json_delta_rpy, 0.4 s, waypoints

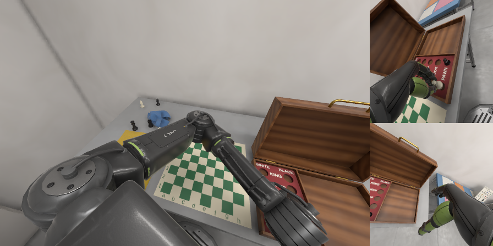R 412 -396 350, 0 0 -100, 100 0 0, 96, tips 15 -12 123, 21 106 124, 4 106 125, -13 107 122, -28 104 102. L 316 -138 72, 1 0 -100, -89 45 -1, 3, tips 15 -36 125, 24 -59 126, 6 -48 124, -10 -43 56, -22 -42 51. Base. Head 37 43. Camera 88 47 538, 58 44 -68, 60 -80 0

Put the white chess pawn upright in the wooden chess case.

{"right": {"position": {"x": -0.3, "y": -0.5, "z": 0.0}, "rotation": {"roll": 0.0, "pitch": -0.1, "yaw": 0.0}}, "left": {"position": {"x": -0.1, "y": -0.3, "z": -7.2}, "grip": 0.00, "thumb": {"thumb_x": 2.7, "thumb_y": -7.2, "thumb_z": -1.8}, "index": {"index_x": -1.7, "index_y": 7.4, "index_z": -2.7}, "middle": {"middle_x": 0.0, "middle_y": 0.1, "middle_z": 0.0}, "ring": {"ring_x": -0.1, "ring_y": -0.2, "ring_z": -0.2}, "little": {"little_x": 0.3, "little_y": 0.0, "little_z": 0.0}}, "base": {"forward": 0.0, "left": -0.1, "turn_left": 0.0}}
